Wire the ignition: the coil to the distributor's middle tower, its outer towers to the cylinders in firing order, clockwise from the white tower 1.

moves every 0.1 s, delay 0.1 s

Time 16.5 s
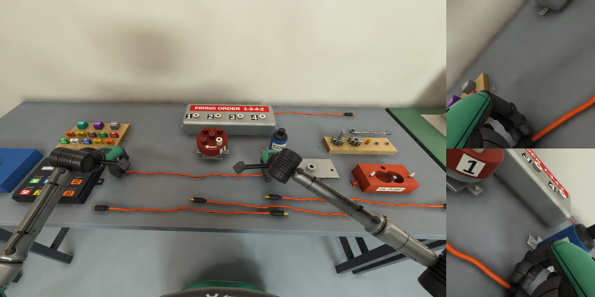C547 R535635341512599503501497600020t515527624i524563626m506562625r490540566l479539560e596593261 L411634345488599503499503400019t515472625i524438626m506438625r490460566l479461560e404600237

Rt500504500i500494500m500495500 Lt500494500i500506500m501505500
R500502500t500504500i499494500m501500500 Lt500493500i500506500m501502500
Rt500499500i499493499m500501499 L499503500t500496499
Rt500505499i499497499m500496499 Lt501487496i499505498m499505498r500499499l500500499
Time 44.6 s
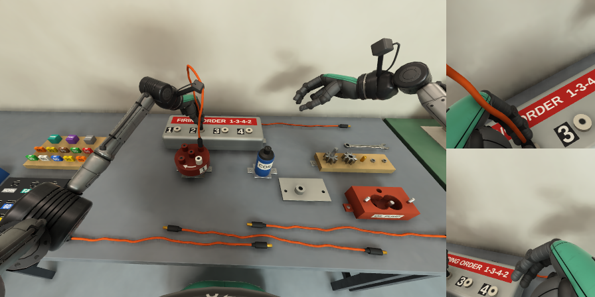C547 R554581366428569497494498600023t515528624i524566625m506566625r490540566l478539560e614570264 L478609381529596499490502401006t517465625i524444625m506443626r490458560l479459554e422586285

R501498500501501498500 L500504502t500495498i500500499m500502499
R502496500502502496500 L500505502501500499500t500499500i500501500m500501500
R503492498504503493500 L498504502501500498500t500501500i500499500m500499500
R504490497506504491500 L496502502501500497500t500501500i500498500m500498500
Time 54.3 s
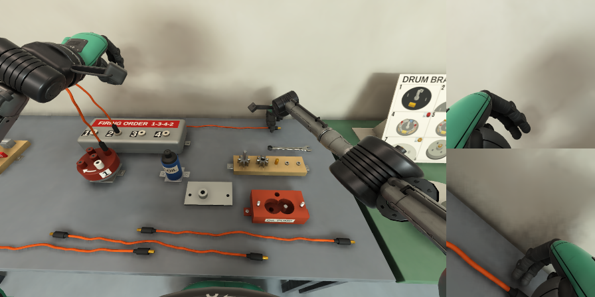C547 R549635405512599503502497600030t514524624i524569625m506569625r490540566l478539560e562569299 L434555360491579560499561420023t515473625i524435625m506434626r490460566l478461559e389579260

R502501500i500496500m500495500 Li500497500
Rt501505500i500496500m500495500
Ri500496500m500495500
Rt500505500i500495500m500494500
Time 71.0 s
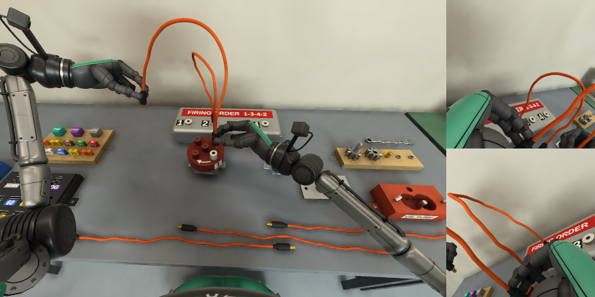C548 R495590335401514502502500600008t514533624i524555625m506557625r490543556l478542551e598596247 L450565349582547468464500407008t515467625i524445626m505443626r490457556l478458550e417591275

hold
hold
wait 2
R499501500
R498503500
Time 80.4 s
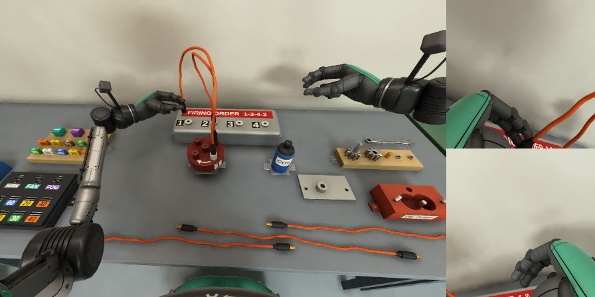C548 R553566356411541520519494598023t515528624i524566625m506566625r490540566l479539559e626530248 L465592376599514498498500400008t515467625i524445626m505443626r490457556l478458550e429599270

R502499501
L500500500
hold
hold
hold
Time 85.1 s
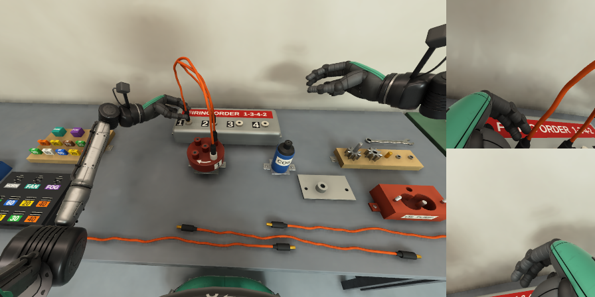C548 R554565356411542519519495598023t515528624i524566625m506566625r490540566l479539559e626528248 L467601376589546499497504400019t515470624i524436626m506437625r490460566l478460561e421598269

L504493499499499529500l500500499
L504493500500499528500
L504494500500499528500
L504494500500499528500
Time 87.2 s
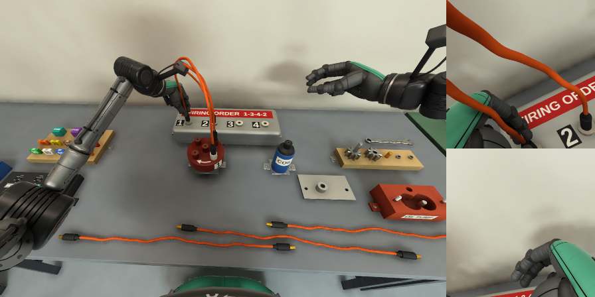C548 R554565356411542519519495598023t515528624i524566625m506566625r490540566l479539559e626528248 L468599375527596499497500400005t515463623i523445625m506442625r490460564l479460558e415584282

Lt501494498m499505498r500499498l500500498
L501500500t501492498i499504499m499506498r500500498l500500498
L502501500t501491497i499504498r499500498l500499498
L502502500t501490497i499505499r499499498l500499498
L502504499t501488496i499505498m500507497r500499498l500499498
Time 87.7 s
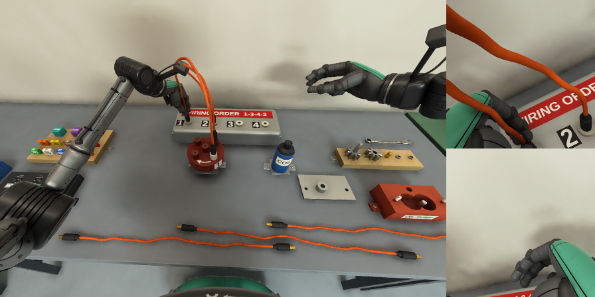C548 R554565356411542519519495598023t515528624i524566625m506566625r490540566l479539559e626528248 L468599376527596500497500400003t515462623i523446625m506442625r490459560l478460555e416584282

L501506499t501488496i499506498r500499497l500499498
L501508499t501490497i499505498l500499498
L500510499t501492498i499504499m500506498r500499498l500499498
L500512499t501493498i499503499m500505498r500499498
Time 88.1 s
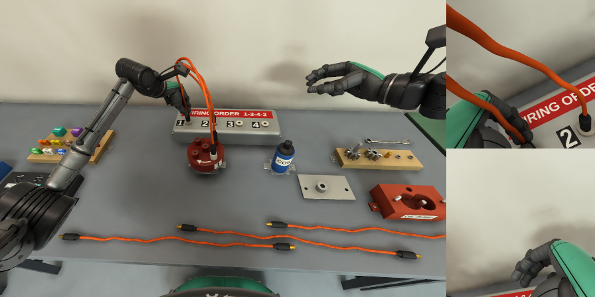C548 R554565356411542519519495598023t515528624i524566625m506566625r490540566l479539559e626528249 L468599376528596500497501400003t515462623i524447625m506442625r490458557l478458552e416585282

L500514499t500494498
L501515499t500495499i499502499m500504499
L501517499t500496499
L500519499t500494499i499503499m500505499
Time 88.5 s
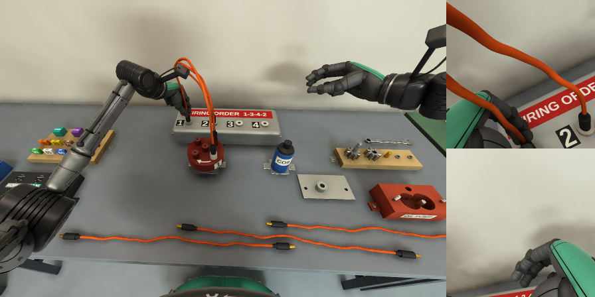C548 R554565357411541519519495598023t515528624i524566625m506566625r490540566l479539559e626528249 L468600376528596501497502400003t516462623i523446625m506442625r490457556l478458551e416585282

L500520499t500494498m500505498
L500519499t499496499i500502499m500504498r500500501l501501500
L500521499l501501501
L501523500r500501502
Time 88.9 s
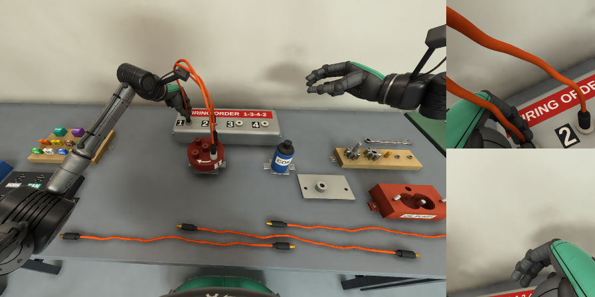C548 R554565357411541519519495598023t515528624i524566625m506566625r490540566l479539559e626529249 L468601376528596501497502400003t516462623i524446625m506441625r490457556l478458551e416586282

L501525500r500501502l500501502
L501527500r500501502
L501529499r500501502l501501502
L500502504499500500500r500501502l501500502
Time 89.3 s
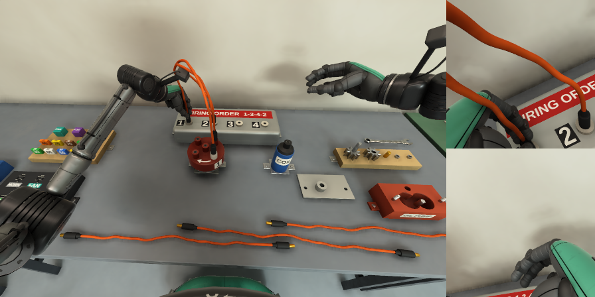C548 R554565357411541519519495598023t515528624i524566625m506566625r490540566l479539559e626529250 L468602377529596502498503400003t517462623i524445625m506441625r490458559l478460554e416586282

Lr500500502
Ll500500501
Lt500494498i499501500m500502500
Lt500492498
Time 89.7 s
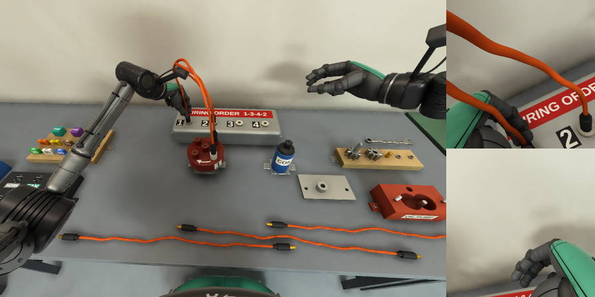C548 R554565356411542519519495598023t515528624i524566625m506566625r490540566l479539559e626528248 L468601376529596501497502400004t516465624i524447624m506444624r490459561l479460555e416586281

L500505501m500501500
L500501501
hold
R500501501
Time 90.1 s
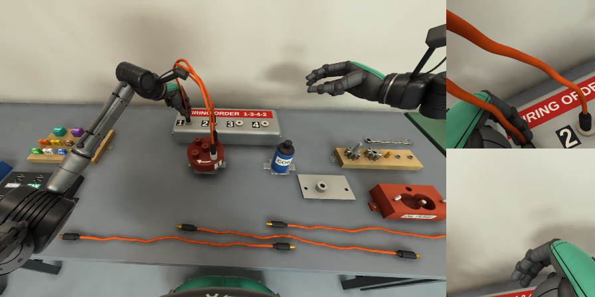C548 R554565356411542519519495598023t515528624i524566625m506566625r490540566l479539559e626528249 L468600376529596501497502400004t516464624i523446625m506443625r490459561l478460555e416586281

L500501501
Lt500492497
L500500500t501491497i500502499
Lt501489497m500502499r500500499l500500499
hold
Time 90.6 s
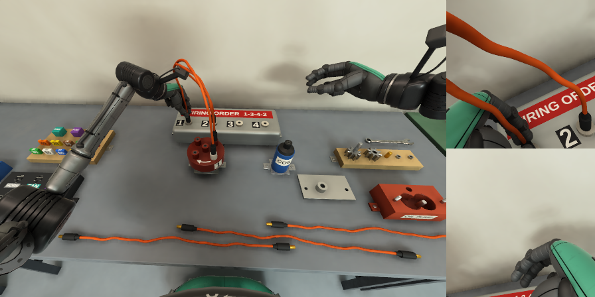C548 R554565356411542519519495598023t515528624i524566625m506566625r490540566l479539559e626528248 L468600376529596501497502400004t516463624i523446625m506442625r490459561l478460555e416586281

L500500501t500490497i499505498m500506497
L500501501
L500504502t500497499i499499500m500501499r500500501l501500501
L499505502501500499500t499505500i501492501m500495500r500500503l501501503
L497503503501500498500t499509501i501489501m500492501r500500504l501502503
L492499503501500496500t498509501i500490501m500492501l500501503
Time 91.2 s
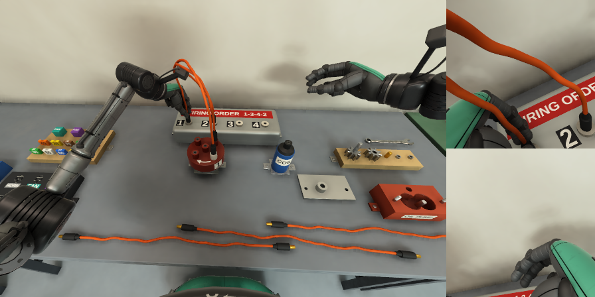C548 R554565356411541519519495598023t515528624i524566625m506566625r490540566l479539559e626528249 L468601376529596502498503400007t516464624i523444625m506442625r490459562l479460556e415586281

L484492502500500492500t498509501m500496500r500500502
L477482501499500487500i500498500
L472473500499501481500t500500499r500501501l500499501
L471467498500500480500t500498500
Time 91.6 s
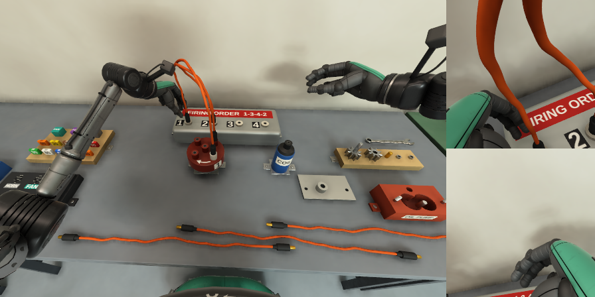C548 R554566356411542519519495598023t515528624i524566625m506566625r490540566l479539559e626528248 L463597377539592502498503400025t515474625i524434626m506434625r490459565l479461559e412586278

L471462494504499486500t500498500r500501501
L475460489508497495500
L479457484513495508500
L482457480517493517500
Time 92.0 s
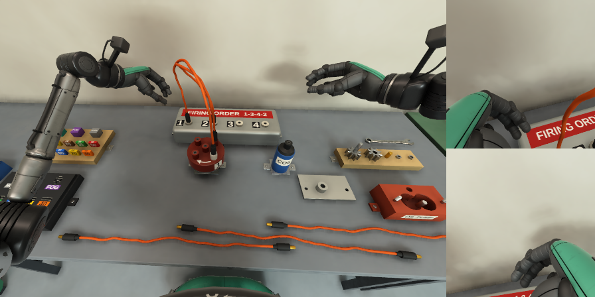C548 R554566356411542519519495598023t515528624i524566625m506566625r490540566l479539559e626528248 L453583375556583507500509400023t515472625i524434626m506434625r490460566l479461560e407585274

L484456478519492522500
L484458477518492523500
L484458478518492523500
L484460479518492523500
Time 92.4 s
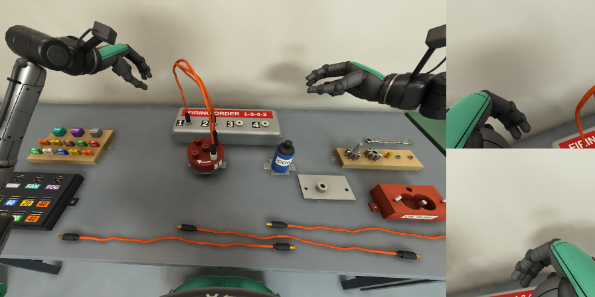C548 R554566356411541519519495598023t515528624i524566625m506566625r490540566l479539559e626528248 L444566368530589533505533406023t515472625i524434626m506434625r490460566l479461560e397582269

L485462480517492522500
L487467482515493519500
L491476487511495514500
L494486492507497509500
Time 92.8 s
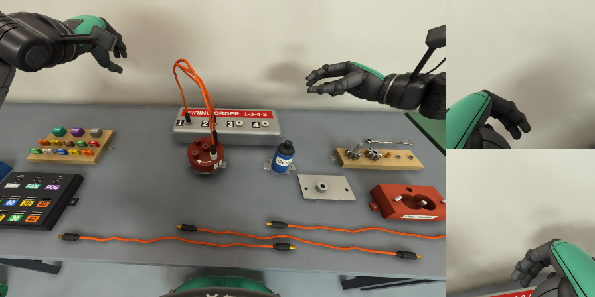C548 R554566356411541519519495598023t515528624i524566625m506566625r490540566l479539559e626528248 L437550360498583556501556417023t515472625i524434626m506434625r490460566l479461560e391576265

hold
hold
hold
hold
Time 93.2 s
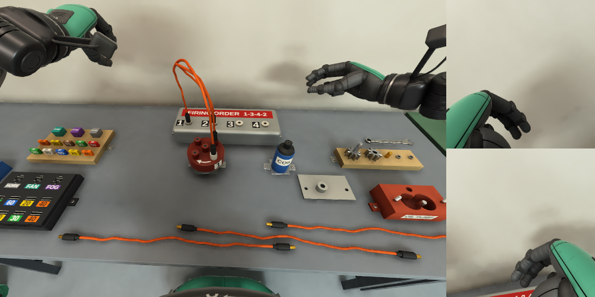C548 R554566356411542519519495598023t515528624i524566625m506566625r490540566l479539559e626528248 L435546358490579561499561421023t515472625i524434626m506434625r490460566l479461560e389575264

R499498501501500499500
R498495502503501498500
R496491505506501497500
R494488507509502496500
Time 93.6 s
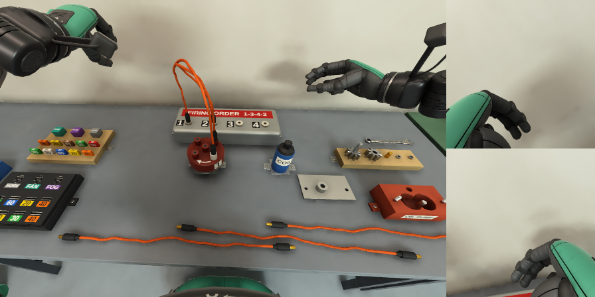C548 R554564357412543521519492598023t515528624i524566625m506566625r490540566l479539559e626528248 L435546358490579561499561421023t515472625i524434626m506434625r490460566l479461560e389575264

R493485509512503494500
R493482509514505492500
R493479510515506491500e500505505
R493477510515507489500e500506505
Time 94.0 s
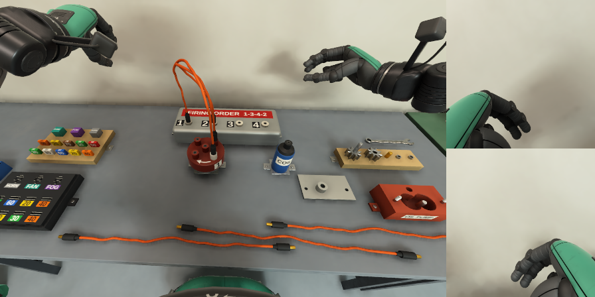C548 R551558361417546532522474594023t515528624i524566625m506566625r490540566l479539559e626529250 L435546358490579560499561421023t515472625i524434626m506434625r490460566l479461560e389575264

R496478510515508487500e500507505
R498477509514510485500e500508504 Le500501500
R501478507513511484500e500509505
R504480505511512483500e500510504 Le500502501
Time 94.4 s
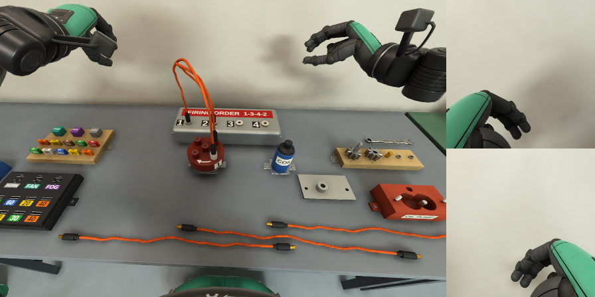C548 R550549366431551551525451583023t515528624i524566625m506566625r490540566l479539559e625532252 L435546358490579560499561421023t515472625i524434626m506434625r490460566l479461560e389575264

R507484503509513481500e500510503 Le500501500
R510486500506513480500e499509502
R512489496503513480500e499509501
R515492494500512479500e500510500
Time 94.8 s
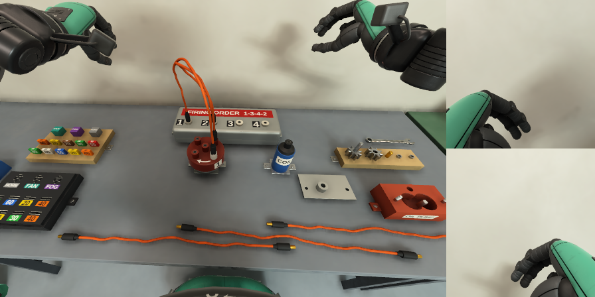C548 R554543368456559567524435572023t515528624i524566625m506566625r490540566l479539559e625535253 L435546358490579561499561421023t515472625i524434626m506434625r490460566l479461560e389575264

R516495492497511479500e501509499 L500499500
R516498489495509480500e499509501
R516500487494508481500e500509499
R516501486493507481500e500508499
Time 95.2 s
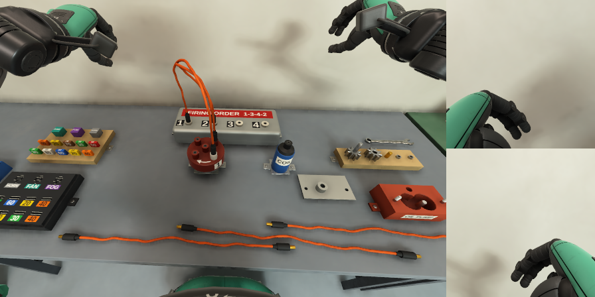C548 R561542364484570569515433572023t515528624i524566625m506566625r490540566l479539559e625539253 L435546358490579560499561421023t515472625i524434626m506434625r490460566l479461560e390575264

R515502486492505483500e500507499
R513503486492504485500e501505498
R512503488493503488500e500506499
R509501490495502490500e500503498
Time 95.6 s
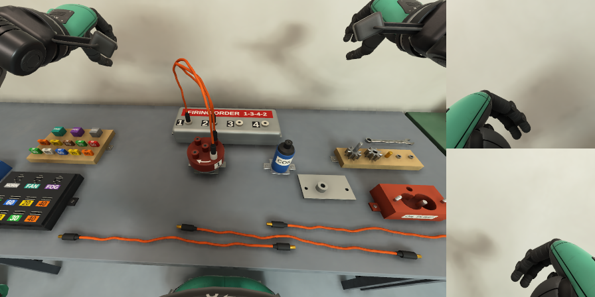C548 R568544359506578562506438578023t515528624i524566625m506566625r490540566l479539559e626542253 L435546358490579560499561420023t515472625i524434626m506434625r490460566l479461560e390575264

R506503492496501493500e499503500
R504500495498501496500
hold
hold
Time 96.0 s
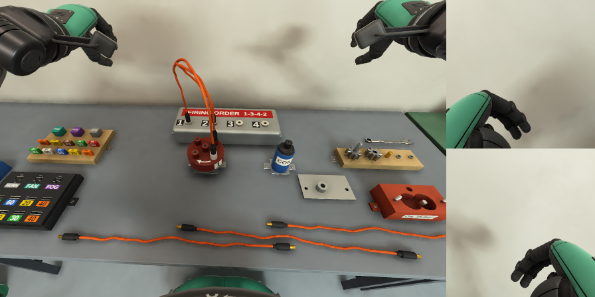C548 R571544356513580558502441581023t515528624i524566625m506566625r490540566l479539559e626543252 L435546358490579560499561420023t515472625i524434626m506434625r490460566l479461560e390575264

hold
hold
B494500500
B483500499
B469501499
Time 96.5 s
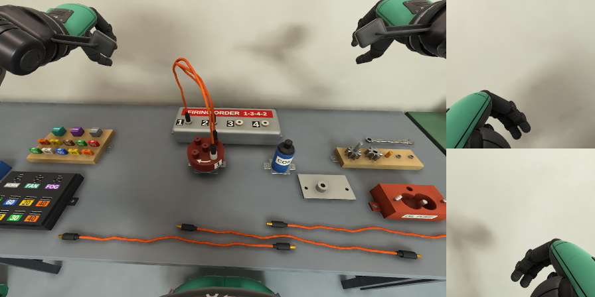C549 R571545356513580558502441581023t515528624i524566625m506566625r490540566l479539559e626543251 L435547358490579560499560420023t515472625i524434626m506434625r490460566l479461560e389575263

R500496493500500500500 B456501499
B445501499
B437501498
B433502497
